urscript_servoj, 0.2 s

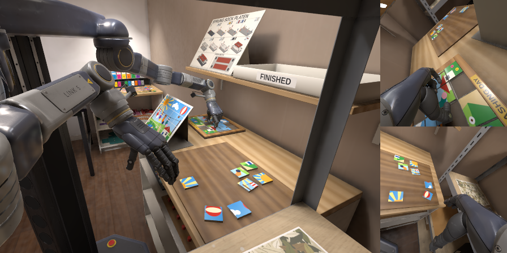R joints 32 77 -95 136 40 -103 98, 343 -80 174, 0 0 -100, 100 0 0, 96, tips 15 -12 123, 21 106 124, 4 106 125, -13 107 122, -28 104 102. L joints 73 71 -87 19 117 -85 -112, 390 609 23, 0 0 -100, -62 79 0, 34, tips 15 -13 109, 15 -81 111, 6 -44 65, -10 -42 58, -22 -41 53. Torso joints 624. Base. Camera 535 -444 458, -23 89 -39, 97 26 1
servoj([0.5551, 1.3472, -1.6665, 2.3687, 0.7050, -1.7906, 1.7100]) # right
rq_move(0) # right
set_thumb([0.015, -0.012, 0.123]) # right
set_index([0.021, 0.106, 0.124]) # right
set_middle([0.004, 0.106, 0.125]) # right
set_ring([-0.013, 0.107, 0.122]) # right
set_little([-0.028, 0.104, 0.102]) # right
servoj([1.2787, 1.2396, -1.5189, 0.3307, 2.0340, -1.4920, -1.9579]) # left
rq_move(164) # left
set_thumb([0.015, -0.013, 0.109]) # left
set_index([0.015, -0.081, 0.111]) # left
set_middle([0.006, -0.044, 0.065]) # left
set_ring([-0.010, -0.042, 0.058]) # left
set_little([-0.022, -0.041, 0.053]) # left
set_torso([0.624])
set_base([0.000, 0.000, 0.0000])

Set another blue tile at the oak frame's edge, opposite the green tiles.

servoj([0.5561, 1.3472, -1.6668, 2.3684, 0.7048, -1.7894, 1.7092]) # right
servoj([1.3155, 1.2406, -1.5257, 0.4563, 2.0095, -1.4918, -1.9206]) # left
rq_move(158) # left
set_thumb([0.015, -0.011, 0.112]) # left
set_index([0.015, -0.082, 0.113]) # left
set_middle([0.006, -0.043, 0.072]) # left
set_ring([-0.010, -0.040, 0.064]) # left
set_little([-0.022, -0.040, 0.056]) # left
set_base([0.000, 0.000, 0.0001])
